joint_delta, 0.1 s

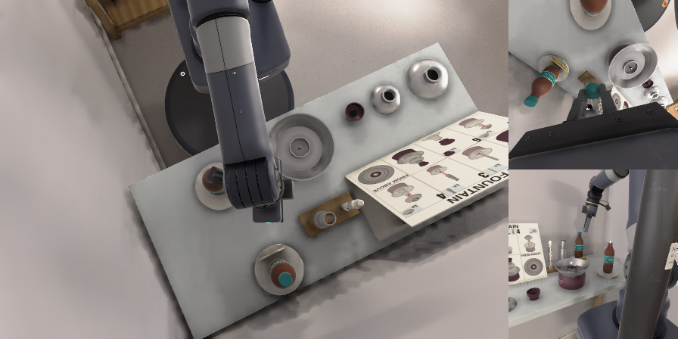R joints 6 24 75 12 79 -82, 517 -4 1118, 6 20 -98, -96 28 0, 26. Torso joints 520. Camera 567 -68 1871, -15 5 -99, 30 95 0

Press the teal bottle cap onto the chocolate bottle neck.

R562459565501479488474
